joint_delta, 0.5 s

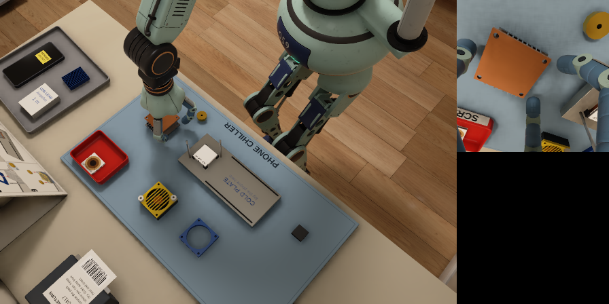R joints -10 33 105 -2 34 -94, 467 83 41, 0 0 -100, -26 96 0, 79, tips 0 -70 147, 32 18 146, -31 18 146. Torso joints 275. Base. Camera 602 598 888, -23 -40 -89, -86 51 -1

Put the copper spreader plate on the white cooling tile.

R500500500500500500469t500524501i491495501m507495500 B500500500
